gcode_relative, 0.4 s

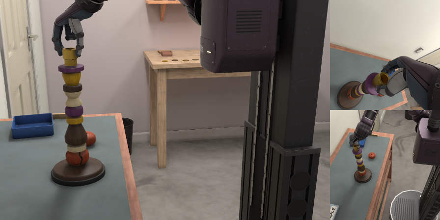R 471 30 1194, 0 0 -100, 77 -64 0, 31, tips 13 17 105, 21 61 105, 5 61 106, -9 33 55, -18 33 50. Base. Camera 477 1033 1359, -22 -93 -30, -97 23 0

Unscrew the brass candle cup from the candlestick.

G91 G1 X-0.3 Y0.6 Z0.4 A0.2 B0.1 C37.9 S13.5
M100 (thumb) 1.4 23.2 -7.9
M100 (index) -1.0 -12.7 -3.0
M100 (middle) 0.0 -11.5 -4.0
M100 (ring) -0.4 -0.1 -1.3
M100 (little) 0.8 0.0 -2.1
